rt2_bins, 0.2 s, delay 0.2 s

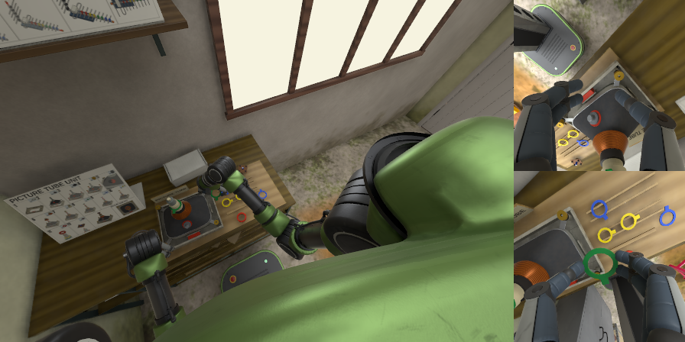R 470 0 1013, 9 -4 -99, -37 -93 1, 43, tips 0 -30 145, 12 30 146, -12 31 146. L 349 270 983, 0 0 -100, 76 65 0, 46, tips 0 31 145, 12 -31 147, -12 -31 146. Base. Camera 93 -29 1730, 47 -23 -85, -43 -90 0

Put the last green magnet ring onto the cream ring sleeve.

0 129 158 149 127 125 157 198 128 128 128 128 128 128 128 128 128 128 128 128 128 128 128 163 128 128 128 128 128 128 128 128 128 128 128 128
